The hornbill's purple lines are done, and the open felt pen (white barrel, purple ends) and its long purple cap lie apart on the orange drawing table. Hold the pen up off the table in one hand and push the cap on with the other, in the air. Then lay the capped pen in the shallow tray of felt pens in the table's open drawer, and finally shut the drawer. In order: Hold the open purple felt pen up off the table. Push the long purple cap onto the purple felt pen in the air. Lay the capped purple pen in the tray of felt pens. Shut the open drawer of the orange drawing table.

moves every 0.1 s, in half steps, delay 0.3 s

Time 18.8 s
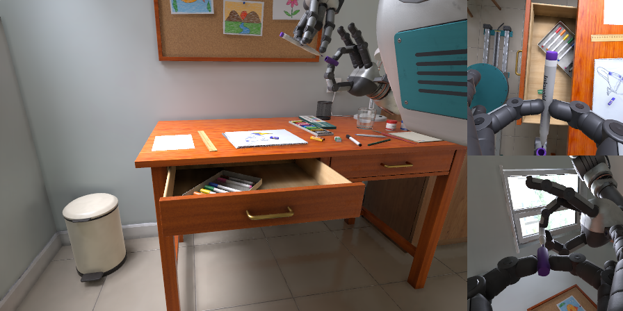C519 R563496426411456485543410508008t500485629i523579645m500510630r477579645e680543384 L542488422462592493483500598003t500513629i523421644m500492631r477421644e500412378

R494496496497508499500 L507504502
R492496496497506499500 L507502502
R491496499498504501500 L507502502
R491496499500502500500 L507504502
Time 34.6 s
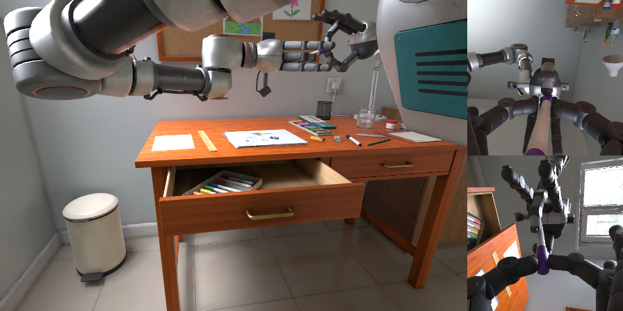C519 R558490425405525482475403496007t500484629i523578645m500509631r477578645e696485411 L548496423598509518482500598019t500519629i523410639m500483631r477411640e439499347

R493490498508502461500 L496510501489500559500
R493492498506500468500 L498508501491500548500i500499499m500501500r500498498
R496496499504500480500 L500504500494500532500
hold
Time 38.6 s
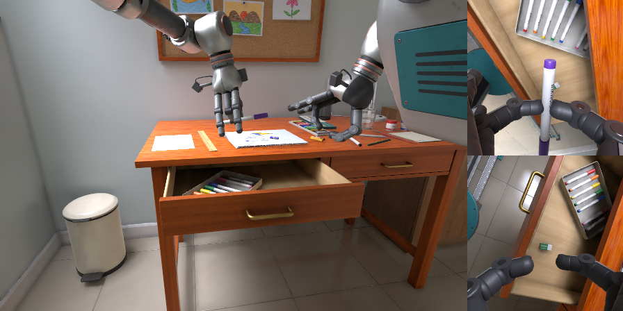C519 R555542399458590510447467578022t500479629i523603629m500519630r477603629e660476424 L501538422520598497527497596004t500513629i523422645m500492630r477422645e441461358

R515572397497508497500e457580479 L443588501503518528500
R517580407e465584472 L463598502503512520500e507550519
R512594432e480584467 L479598501502506512500
R507604464e497578467 L492592501502502506500
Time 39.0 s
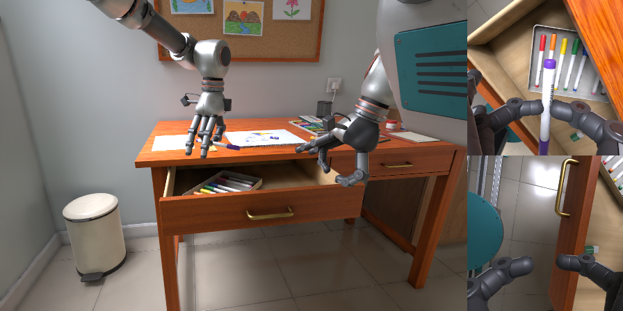C519 R556563377468594510462477590022t500479629i523603629m500519630r477603629e644499421 L482558423491600498546505589004t500513629i523422645m500492630r477422645e444463363

R503600484e505562471 L500578500
R503586497e509546476 L503566501
R501566502e511534482 L500552500
R501550502e508524487 L500538500
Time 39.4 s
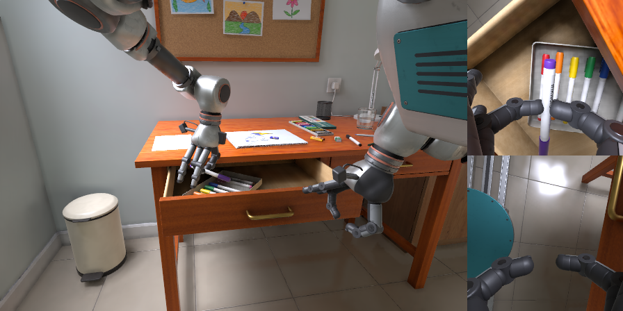C519 R558583367468594510462478590022t500479629i523603629m500519630r477603629e641513416 L479576423486599499548508587004t500513629i523422645m500492630r477422645e446472366

R501530502 L500522500
L499510498
hold
hold
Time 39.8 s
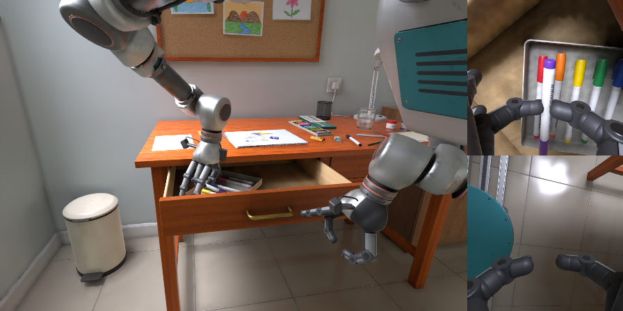C519 R558596367468594510462478590022t500479629i523603629m500519630r477603629e642521411 L479586423486599500548507587004t500513629i523422645m500492630r477422645e448479369

hold
L500502500500502500500
L502506499500506500500
L502510499
L500512500
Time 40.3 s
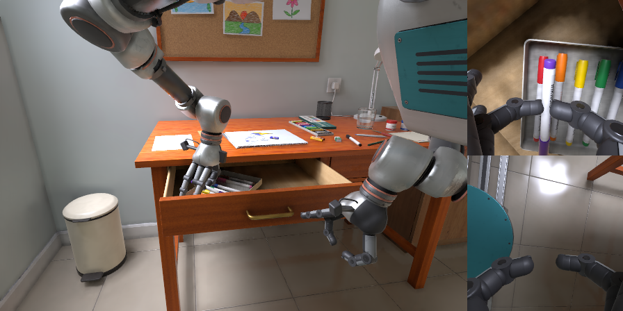C519 R558597367468594510462478590022t500479629i523603629m500519630r477603629e643522411 L479587423486599500548507587004t500513629i523422645m500492630r477422645e448479369

L501512502
L500512500
L500512500
L500510500
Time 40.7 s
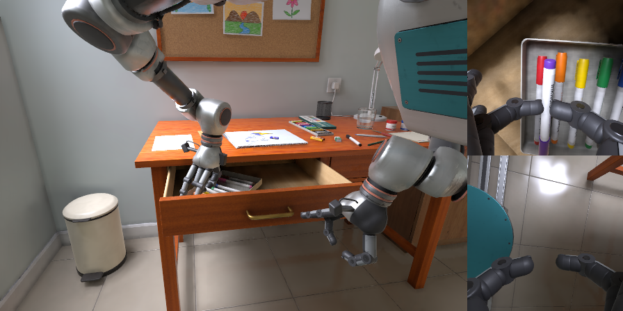C519 R558597367468594510462478590022t500479629i523603629m500519630r477603629e643522411 L479589423486599500550507586004t500513629i523422645m500492630r477422645e449481370

L500510500
L500510500
L500508500
L500508500
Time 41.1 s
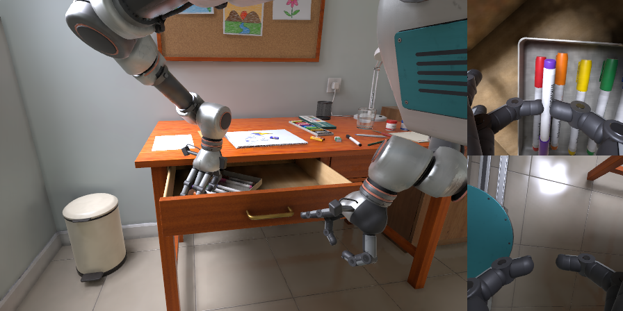C519 R558597367468594510462478590022t500479629i523603629m500519630r477603629e643522411 L479592423486599500550507586004t500513629i523422645m500492630r477422645e450482370

L500508500
L500508500
L500508500
L500506500
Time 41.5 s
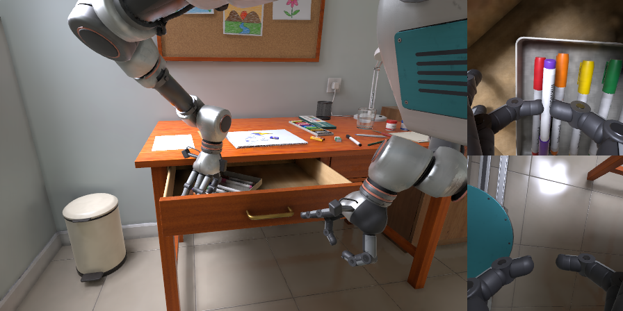C519 R558597367468594510462478590022t500479629i523603629m500519630r477603629e643522411 L479593423486599500550507586004t500513629i523422645m500492630r477422645e450483370

L500500500
hold
hold
hold
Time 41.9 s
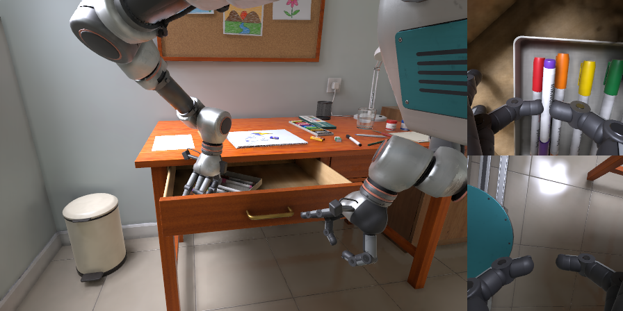C519 R558597367468594510462478590022t500479629i523603629m500519630r477603629e643522411 L480594423486599500550507586004t500513628i523422645m500491630r477422645e450484371

hold
hold
Lt500493496m500512493r500501500
L500498500t500497498m500506497
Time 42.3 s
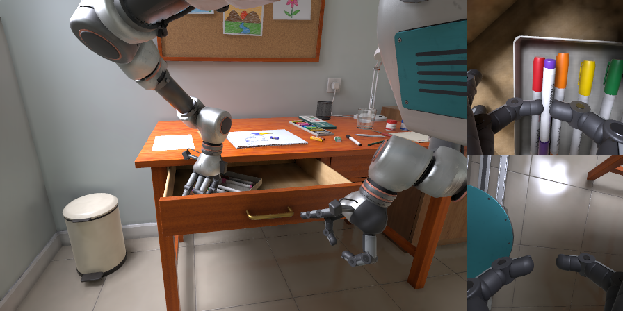C519 R558597367468594510462478590022t500479629i523603629m500519630r477603629e643522411 L480594423486599500550507586004t500513628i523422645m500492630r477422645e450484371

Lt500501500m500501500r500499500
L500498500m500499500r500499500
L500496500t500501500m500498500
L500494500t500502499m500498499
L500480500t500504499m500497499
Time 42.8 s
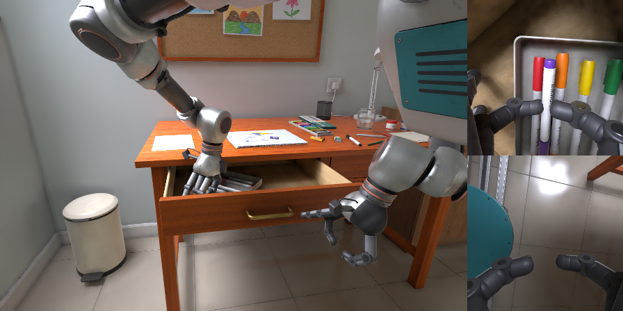C519 R558597367468594510462478590022t500479629i523603629m500519630r477603629e643522411 L480594423486599500550507586006t500515629i523422645m500491631r477422645e450484371

L500462500t500504500i500488494m500495500r500488494
L500440500t500502500i500483491r500484491
L500420500t500500501i500482489r500485491
L497406499i500488492r500489492
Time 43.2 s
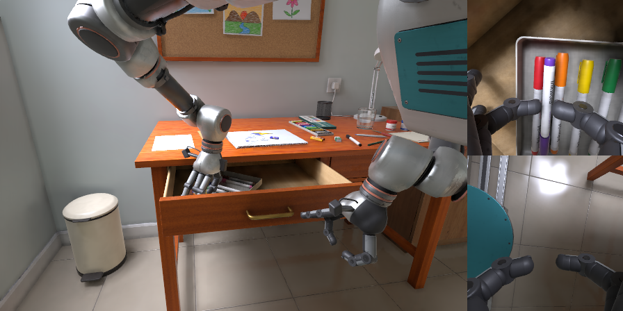C519 R558597367468594510462478590022t500479629i523603629m500519630r477603629e643522411 L479592423486599500550507586010t500517628i523422645m500488630r477422645e450483370

L497398497i500492494r500491493
L490396491i500495495r500493494e478448467
L481400483i500497497e475448458
L478412480i500497497e477458457
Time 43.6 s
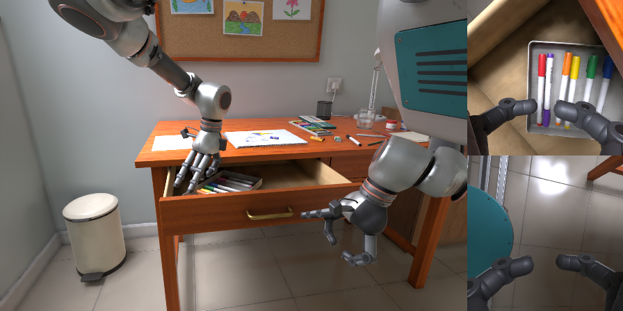C519 R558597367468594510462478590022t500479629i523603629m500519630r477603629e643522411 L479575423486599501550507586016t500518629i523403634m500484631r477405635e445474366

L478426480r500498498e479468458
L481440483
L485454488
L492476494r500497497
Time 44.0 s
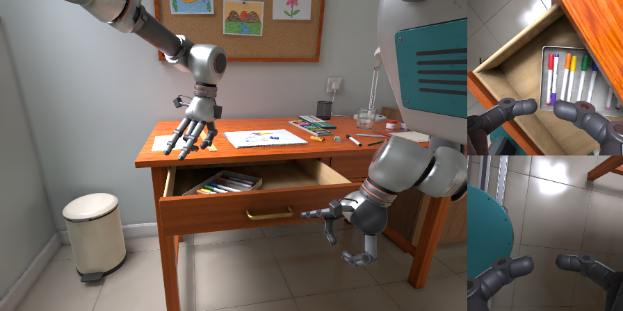C519 R558597367468594510462478590022t500479629i523603629m500519630r477603629e643521411 L476553419486599501550507586016t500518629i523399630m500484631r477399631e440463357

L497494499
L500500500
hold
R499500503
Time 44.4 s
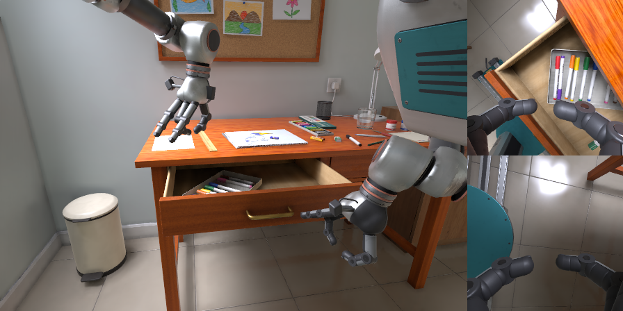C519 R558597367468594510462478590022t500479629i523603629m500519630r477603629e643522411 L473543417486599500550507586016t500518629i523398629m500484631r477399631e437459351

R498500513
R495500529
R493500547
R489500561e508470516
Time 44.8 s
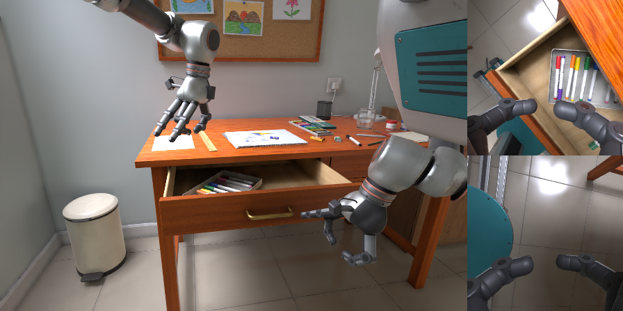C519 R558597368468594510462478590022t500479629i523603629m500519630r477603629e643521411 L473543417486599500550507586016t500518629i523398629m500484631r477399631e437459351

R488500580r500502498e507462521
R485504592e510460522
R483506599r500508493e507460521
R483504599e504462518
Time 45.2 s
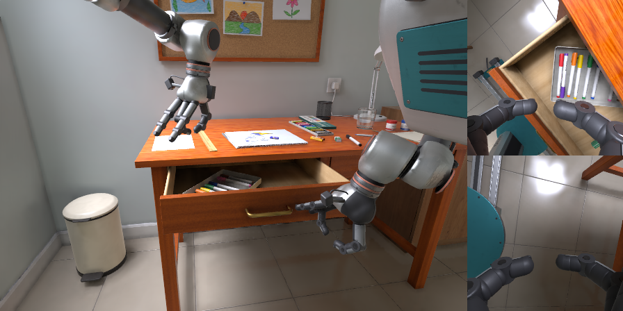C519 R556596377468594511462477589022t500479629i523603629m500519630r477595636e644518413 L473542416486599500550507586016t500518629i523398629m500484631r477399631e437459351

R485504596r500514489e503462516
R485504596i500501499r500517487e496464514
R485504598r500519486e492466513
R485504598i500500499r500521484e489468512
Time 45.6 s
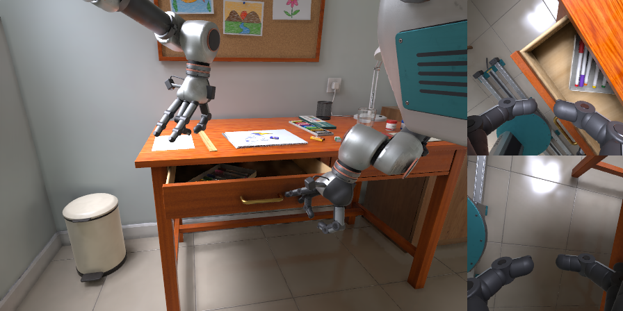C519 R552596398468594511462476589022t500479629i523602629m500519630r477588640e646509418 L473543416486599500550507586016t500518629i523398629m500484631r477399631e437459351

R486502594r500521482e486470509
R487498585i500502498r500522480e484474508
R489498572i500502498r500524477e485478505
R492498562r500525475e487482505
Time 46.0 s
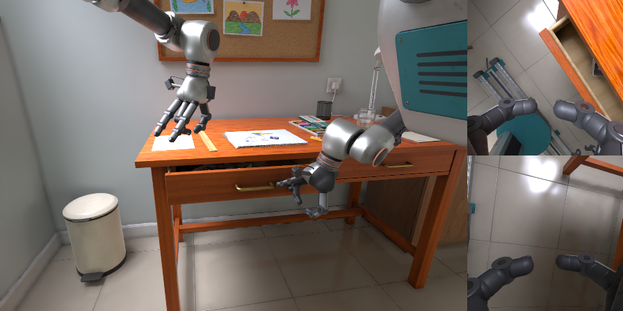C519 R549597416468594510461478589022t500479629i523600631m500519630r477592638e643503420 L473543416486599500550507586016t500518629i523398629m500484631r477399631e437459351

R494496551i500504496r500525475
R497496539i500504496r500526473
R498496526
Rr500527471
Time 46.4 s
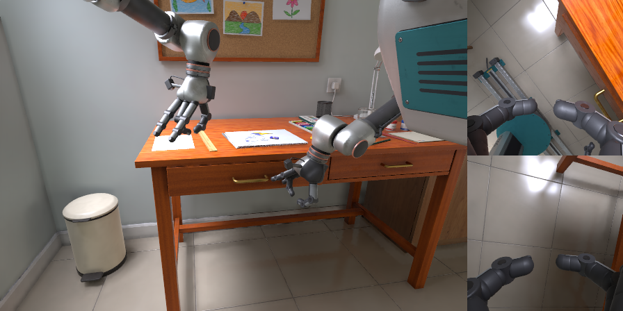C519 R547597426468594509462478590022t500479629i523599632m500519630r477594636e641500420 L473543416486599500550507586016t500518629i523398629m500484631r477399631e437459351

Rr500527470
Rr500527469
Rr500526469
Rr500524470
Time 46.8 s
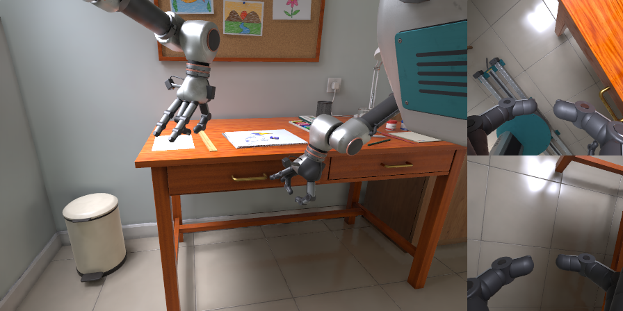C519 R547597429468594508461479590022t500479629i523600632m500519630r477595635e640499421 L473543416486599500550507586016t500518629i523398629m500484631r477399631e437459351

hold
R499496515r500522471
R498496520r500522471
R498494520
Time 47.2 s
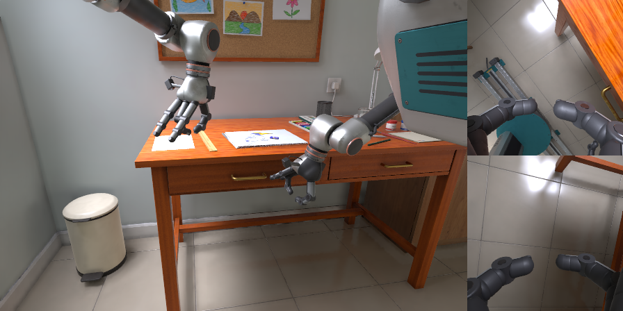C519 R547597429468594508462479590022t500479629i523600632m500519630r477602630e640499421 L473543416486599500550507586016t500518629i523398629m500484631r477399631e437459351

R498494520
R498494520
R498494520
R498494520
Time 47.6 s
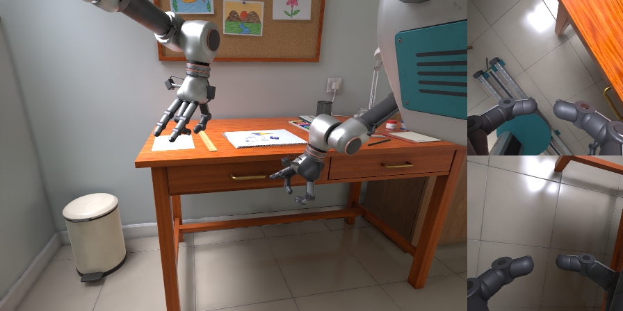C519 R547597430468594508462479590022t500479629i523600632m500519630r477603629e639499421 L473543416486599500550507586016t500518629i523398629m500484631r477399631e437459351

R498494520
R498494520
R498494520
R498494520
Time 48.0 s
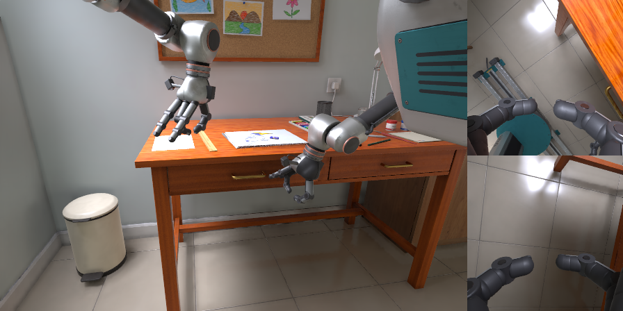C519 R547597432468594508462479590022t500479629i523600632m500519630r477603629e639499421 L473543416486599500550507586016t500518629i523398629m500484631r477399631e437459351

R498494520
R498494520
R499496522r500521472
R498496524
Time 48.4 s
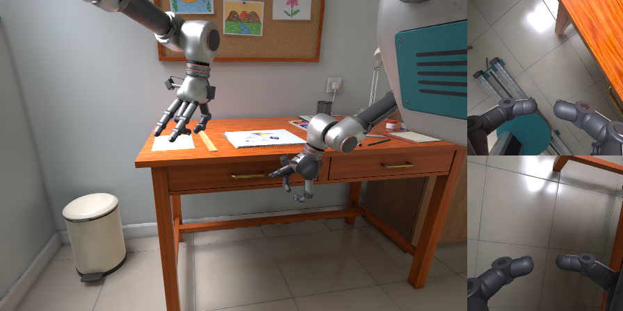C519 R546597433468594508462479590022t500479629i523600632m500519630r477603629e638499421 L473543416486599500550507586016t500518629i523398629m500484631r477399631e437459351

R500502500500500500500
Rr500523470
Rr500520473
Rr500516478
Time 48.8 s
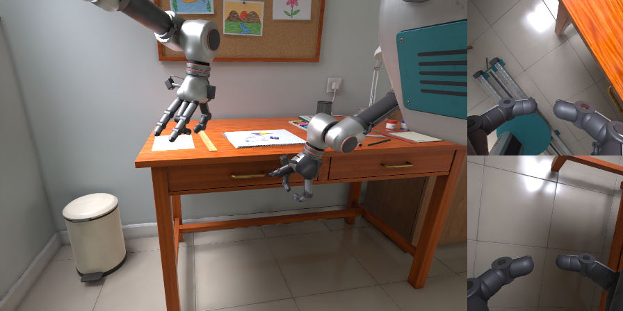C519 R546597433468594510462478590022t500479629i523600632m500519630r477601630e638499421 L473543416486599500550507586016t500518629i523398629m500484631r477399631e437459351

Rr500516477
Rr500514480
R501496502t500496500m500505500r500514481 L501498502t500504500m500496500
R504496480t500490501m500511500r500514480 L500492500t500510500m500490500
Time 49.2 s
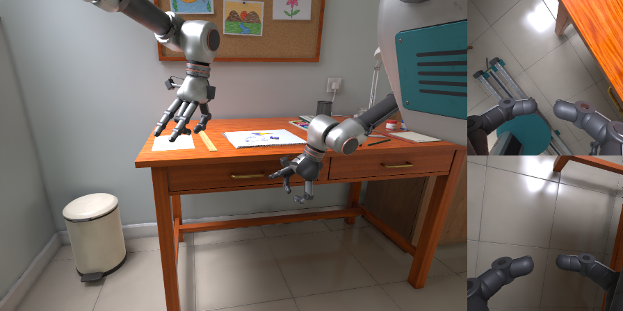C519 R546598432468594508462479590022t500479629i523600632m500519630r477608624e639500420 L473543416486599500550507586016t500518629i523398629m500484631r477399631e437459351

R510494454t500487502m500513502r500512483 L500486500t500515500m500485500
R514488430r500499501e520502502 L500484500t500514501m500487501
R512478424r500494507 L500484500t500509501
R512466430r500492509 L500486500m500496501
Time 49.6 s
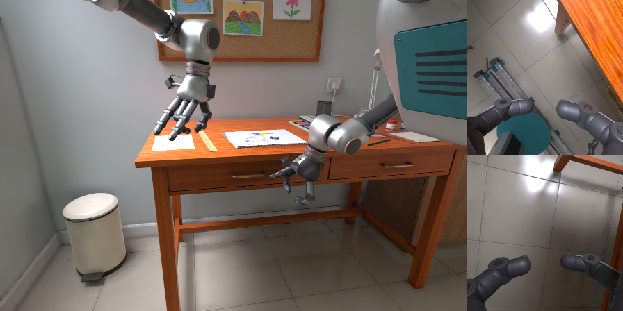C519 R547597429468594509462479590034t500474629i523600632m500526630r477613618e640500420 L473542417486599500550507586027t500523629i523398629m500478631r477399631e437459351

R511458439r500493507 L500486500
R508456449r500495505 L500486500
R506462458e504480505 L500488500
R505470466 L500490500
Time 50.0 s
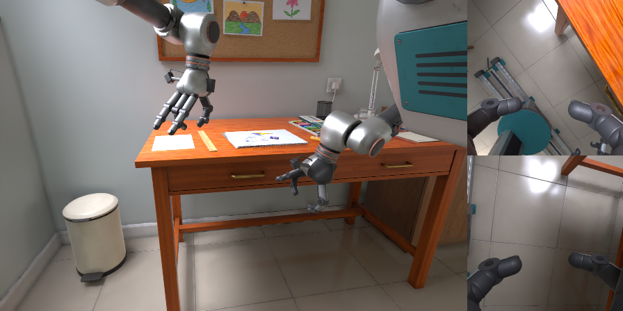C519 R550591413468594509462478590049t500466630i523600632m500532632r477606625e645500421 L473538417486599500550507586048t500534630i523398629m500468632r477399631e437458350

R503478478 L500492500
R501488491
R501498497
hold
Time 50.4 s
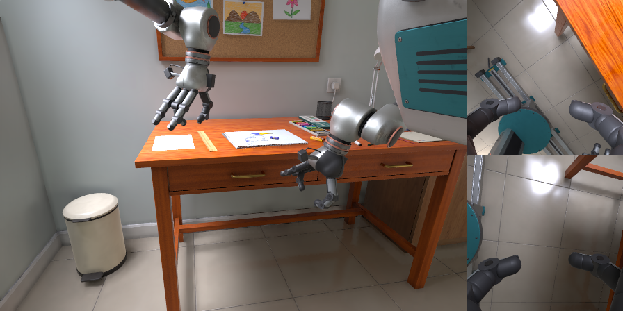C519 R551583404468594509462478590050t500465631i523600632m500532632r477603629e646497421 L473536417486599500550507586049t500535630i523398629m500467632r477399631e437457350

R500500500
hold
hold
hold
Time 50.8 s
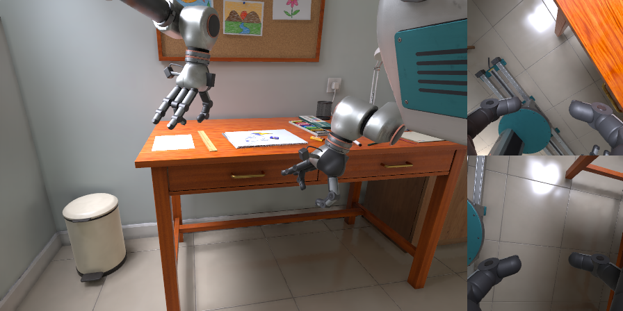C519 R551582404468594509462479590050t500465631i523600632m500532632r477603629e646497422 L473535417486599500550507586049t500535630i523398629m500467632r477399631e437457349

hold
hold
hold
hold
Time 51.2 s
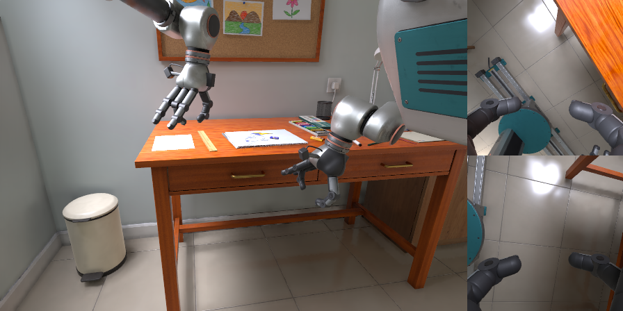C519 R551582404468594509462479590050t500465631i523600632m500532632r477603629e646497422 L473535417486599500550507586049t500535630i523398629m500467632r477399631e437457349

hold
hold
hold
hold
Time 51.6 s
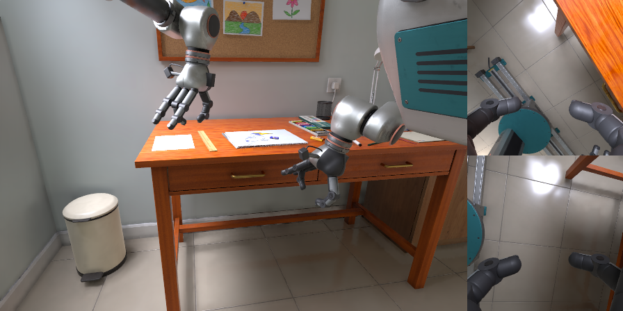C519 R551582404468594509462479590050t500465631i523600632m500532632r477603629e646496422 L473535417486599500550507586049t500535630i523398629m500467632r477399631e437457349

done
